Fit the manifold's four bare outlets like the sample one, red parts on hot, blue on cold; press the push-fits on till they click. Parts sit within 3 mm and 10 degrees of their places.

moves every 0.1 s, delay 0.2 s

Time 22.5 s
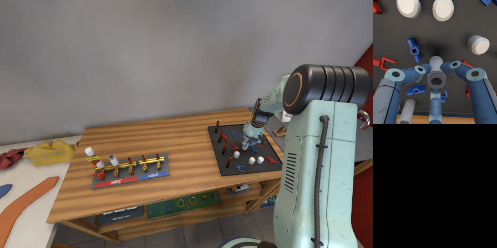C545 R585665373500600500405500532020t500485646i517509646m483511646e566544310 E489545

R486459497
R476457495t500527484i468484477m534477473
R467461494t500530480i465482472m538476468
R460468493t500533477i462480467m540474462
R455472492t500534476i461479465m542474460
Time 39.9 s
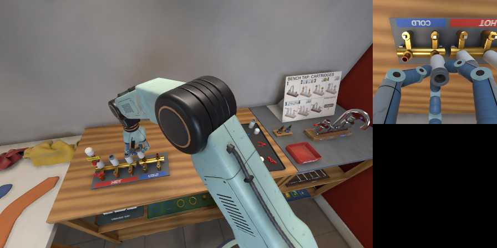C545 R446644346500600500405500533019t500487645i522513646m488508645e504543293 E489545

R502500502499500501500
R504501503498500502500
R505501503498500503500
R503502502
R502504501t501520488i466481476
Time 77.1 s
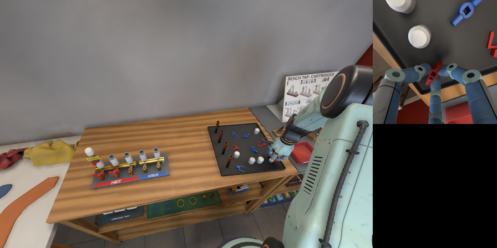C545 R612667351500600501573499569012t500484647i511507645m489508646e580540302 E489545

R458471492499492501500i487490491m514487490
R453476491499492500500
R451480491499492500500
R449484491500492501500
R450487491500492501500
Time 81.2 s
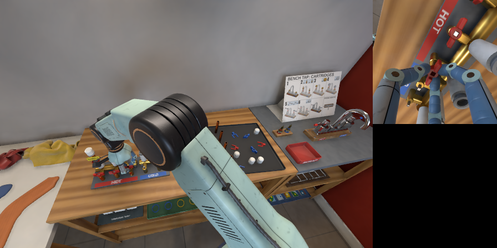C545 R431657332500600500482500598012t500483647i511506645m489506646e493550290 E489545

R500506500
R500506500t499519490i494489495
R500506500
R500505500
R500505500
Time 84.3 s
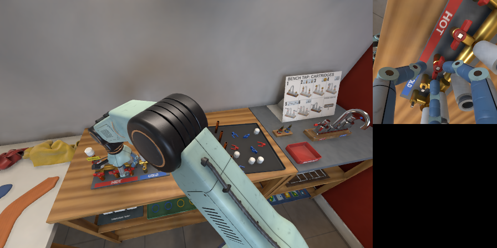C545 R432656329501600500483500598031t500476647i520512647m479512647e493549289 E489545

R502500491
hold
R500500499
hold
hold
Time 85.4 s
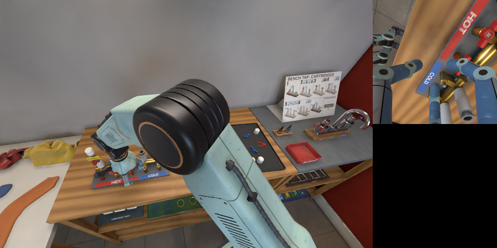C545 R445653321501600500481500598047t500468647i527516647m473516647e502537284 E489545

R553491519500497499500
R552492520500497499500
R551493522500497499500
R550493523500497500500
R551493524500497500500
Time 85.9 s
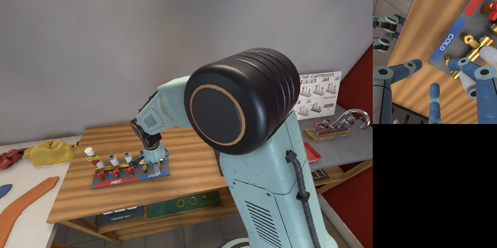C545 R470649331501600500476501597048t500468647i528516647m473516647e516530285 E489545

R551493524500498499500
R549494523500498499500
R548495524500497499500
R549496525500497499500
R550496525500497499500
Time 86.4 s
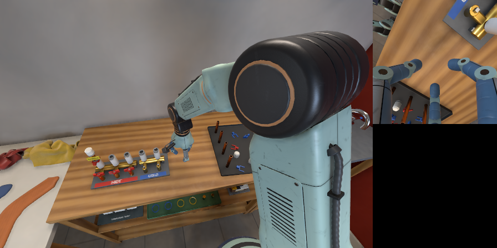C545 R501645345500600499470501595048t500468647i528516647m473516647e531526287 E489545

R549496525501497500500
R550496526501497500500
R549497526500498499500
R549499527500498499500
R548500526500497499500
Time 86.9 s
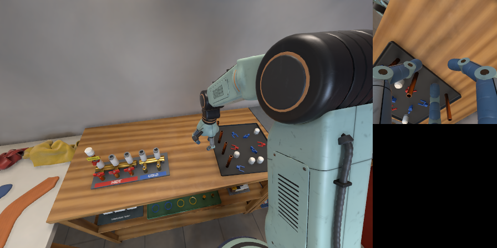C545 R528643359500600500465500594048t500468647i528516647m473516647e541527292 E489545

R549500526500497499500
R550501527501497500500
R548503527501497500500
R548504526500498499500
R549506527500498499500
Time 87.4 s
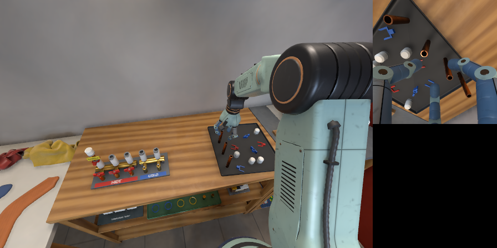C545 R555643373500600500460500592048t500468647i528516647m473516647e552533301 E489545

R548509527501497500500
R548513527501497500500
R546518526501497499500
R542523523501497499500
R533528519
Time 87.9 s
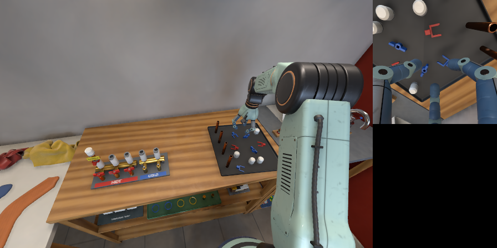C545 R581649388500600499455500589048t500468647i528516647m473516647e564547313 E489545

R523531513500498500500
R512525507
R504516503501499499500
R500508501
hold
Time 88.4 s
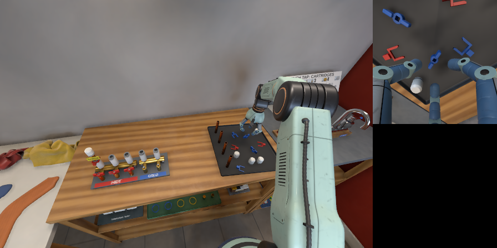C545 R592662394500600499452501588048t500468647i528516647m473516647e571559321 E489545

hold
hold
R500506499500501500500t500505500i495497500m505497500
R500513499500502500500
R500520500500502501500t500505500m505497500
R500522500501502500500t500505500i495497500m505497500
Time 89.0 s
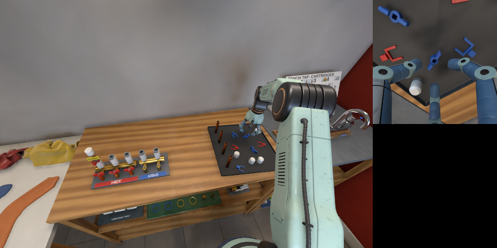C545 R592665394500600500453500588043t500470647i526515647m474515647e571561322 E489545

R500519500t500505500i495497500m505497500
R499512500500500500500t500505500m505497500
R499505500t500505500i495497500m505497500
R500502500t500505500i495497500m505497500
Rt500505500i495497500m505497500
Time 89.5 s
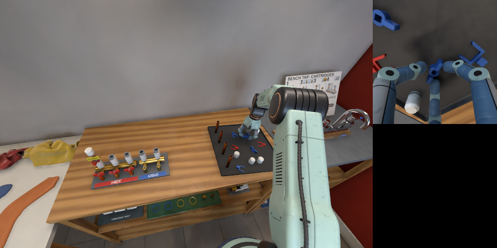C545 R592674394500600500455500589028t500478647i519511647m482511647e571565324 E489545

Rt500505500i495497500m505497500
Rt500501500i495497500m506497500
Rt500500499i495497499m501499499
Rt500499499i494496499
Ri494496499
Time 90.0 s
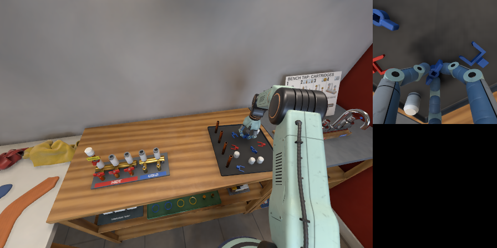C545 R592674394500600500455500589016t500482647i513508648m488508648e572565324 E489545

Rt500502499i498498499m503498499
Rt500508497i494496495m511494495
Rt500514494i488493491m518490490
Rt500517492i483490488m520488487
R500499500m518487488
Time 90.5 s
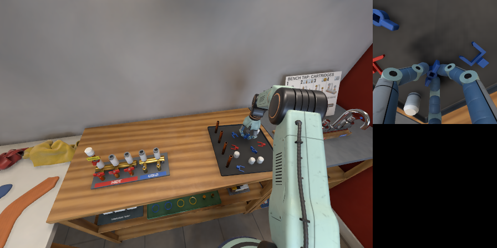C545 R592674394500600500455500589013t500482646i510506646m489507647e572565324 E489545

R499492500i484491490
R497483498500501500500m516486488
R489471494500502500500
R479462489500502500500
R468463484500502500500
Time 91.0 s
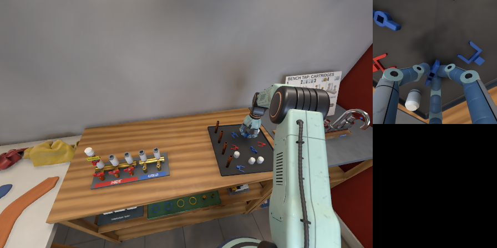C545 R591669393500600500456500590011t500482646i509506645m490508646e570559321 E489545

R461469480500502500500
R457475477499503500500
R454479476499503500500i486491491m516485488
R452484476499502500500
R452487476499502501500
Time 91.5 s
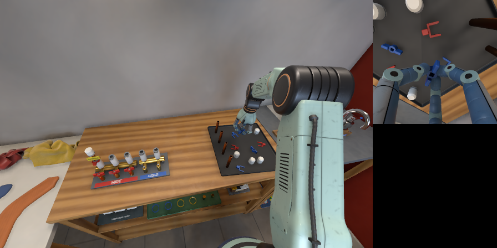C545 R571652383501600501460500592011t500482646i508506645m490507646e558541309 E489545

R451489475499503501500
R450491475499503501500
R451493476499503500500m515484488
R451494476
R450495476500502501500
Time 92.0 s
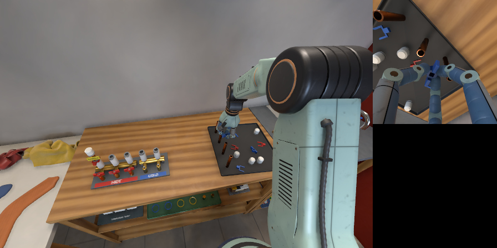C545 R545645370500600500465500594011t500482646i509505645m490507646e546531298 E489545

R449496476500503501500
R450498476499503500500i487491492
R451499477499502500500
R451500478500502501500
R448500477500503501500
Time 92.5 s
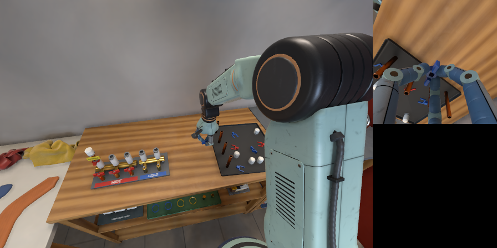C545 R518643357501600500469500595011t500482646i508505645m489506646e536527291 E489545

R449502477499503501500
R450503478499502501500
R448504479500502501500
R448505480500503500500i488492492m515484488
R448507481500503500500
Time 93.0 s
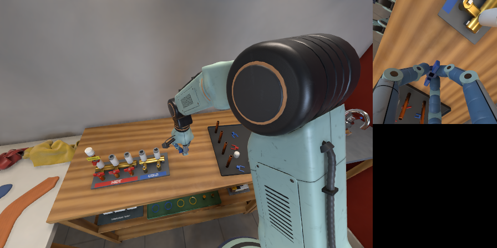C545 R490644344500600500474500596011t500482647i508505645m489506646e525528287 E489545

R448509483500502501500
R449512485500502501500
R450514488500503501500
R455517494t499517491i489492493
R465519500500502501500
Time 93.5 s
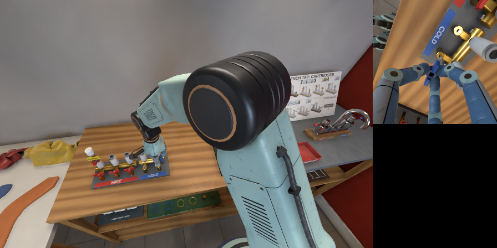C545 R461649334501600500478500598011t500482647i508505645m489506646e510535288 E489545

R479516505
R491511507
R497505505
hold
hold
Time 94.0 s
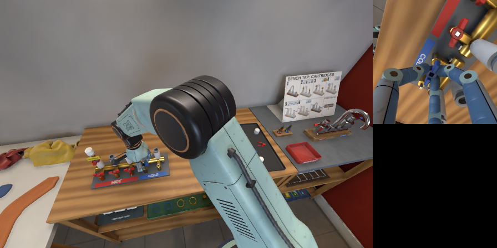C545 R448657335500600500481500598011t500482646i508505646m489506646e502543291 E489545

Rt499517491i490493494m515483488
R500501500500501500500
R498502501500503498500
R497502502499504497500t499515493i494494496m513485490
R497504502499503497500t499513494i497496498m511488492
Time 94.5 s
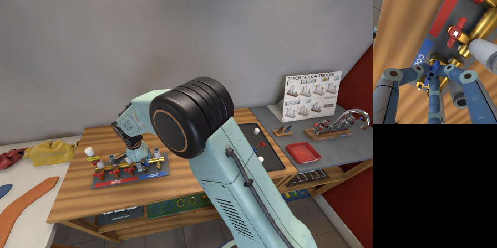C545 R447657336501600500483500599011t500482646i509505646m489506646e501543291 E489545

R499505501500501499500t499513494
R500506500t499514493i496496497
R501505500t499515493i495496497
R500506500
R500506500
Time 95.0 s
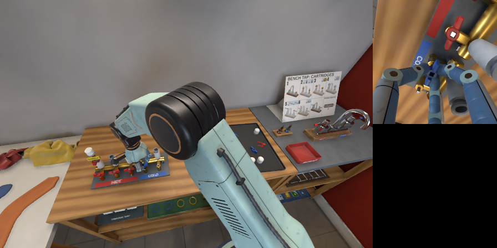C545 R447660336503600500485501599012t500482646i510505646m489506646e500546293 E489545

R500507500t499515493i494495497m512487491
R499506500t499514493i495496497
R499505500t499514493
R499503500t499515493i494495497
Rt499516492i493494496m514486489
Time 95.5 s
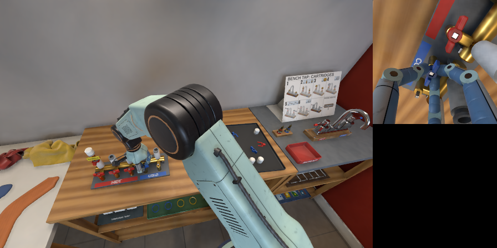C545 R447663336503600500485501599012t500482646i509505646m488506646e499547293 E489545

Rt499517491i491493494m516484487
Rt499517491i490492494m517484487
Rt499513494i493494496m514489491
Rt500504498i498498499m505496497
Rt500499500i501501500m499500500
Rt500497500i503502500m497501500
Rt500495500i505503500m496502500
R500501500t500493500i511506500m491505499
Rt500495500
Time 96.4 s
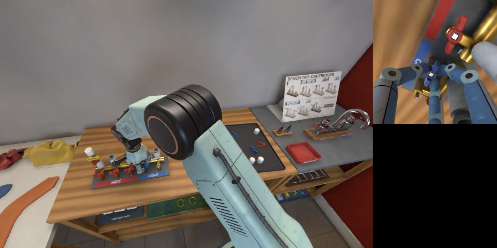C545 R447663336503600500485501599018t500479646i511507646m486508647e499547293 E489545

Rt500500501m495503500
R501499500t500502500i503501501
R502494499
R503489497
R503484492m501500500
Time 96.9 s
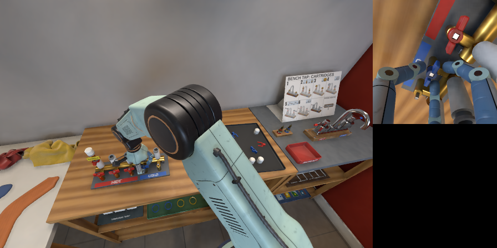C545 R447662336503600500485501599032t500476647i520512647m479512646e499547293 E489545

R503481487
R504486482
R505493479
R503498482
R502499489
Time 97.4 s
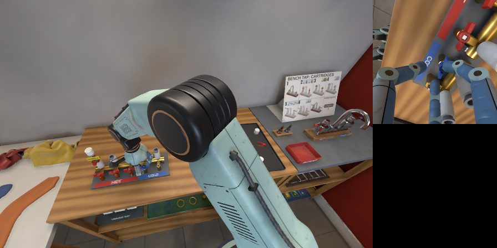C545 R449655328503600500485501599031t500476646i521511647m480512646e503539287 E489545

R501500496
hold
hold
R500500500
R501500500t500494500i505503500m494503500
R507498502500502500500t500492500i507505500m492504500
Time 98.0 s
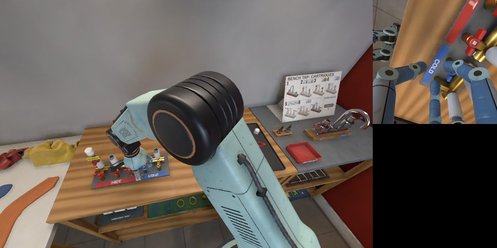C545 R450655325503600500485501599031t500476646i521511647m480512646e503538286 E489545

R517496505500504500500m493504500
R531494509500507500500
R544491512500510500500i502501500
R551490514500512500500
R552490515500513500500
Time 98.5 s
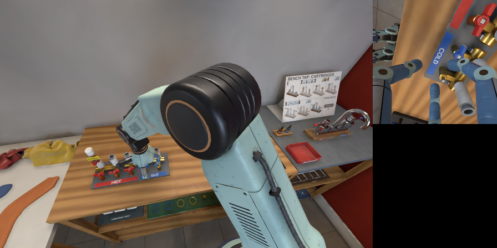C545 R463652329503600499496501600047t500468646i527516647m472516646e511533286 E489545

R552491515500513500500
R552492515500512500500
R553492515500512499500
R552492515500512499500
R553493516500512499500
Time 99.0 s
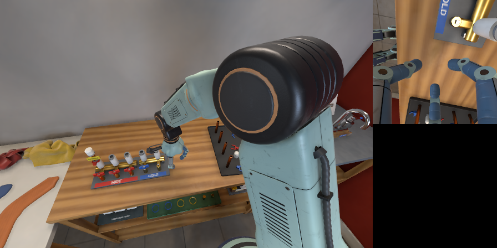C545 R491647337501600499519501598048t500468646i528516647m472516646e527526285 E489545

R554493516500513499500
R554494516500513500500
R553495515500512500500
R553496515500512499500
R553496516500512499500
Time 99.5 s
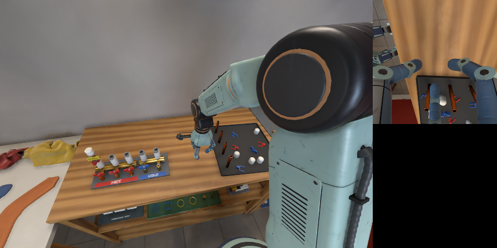C545 R521644346500600498542502591048t500468646i528516647m472516646e539523285 E489545

R553497516501512499500
R553499516501513499500
R553500516500513499500
R553501516500512499500
R553503516501512499500
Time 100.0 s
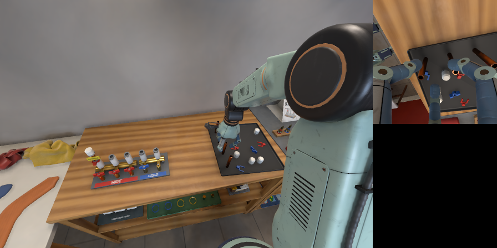C545 R550643355500600498562501579048t500468646i528516647m472516646e550525289 E489545

R552505516501512499500
R552508516500512499500
R552512516500512499500
R550518515501512499500
R546524514501512500500
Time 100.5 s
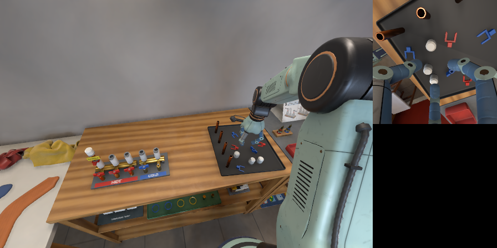C545 R576645362500600498577501564048t500468646i528516647m472516646e559529295 E489545

R534529510501511500500
R523532507501509499500
R511525504501506499500
R504516502501504499500
R501508500
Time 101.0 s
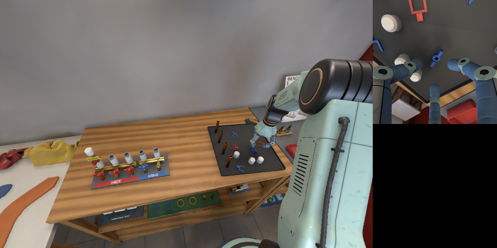C545 R596660368499600499588501547048t500468646i528516647m472516646e571542307 E489545

hold
hold
hold
R499507500t500505500i495497500m504498500
R499514500
R500520501i495497500m504498500
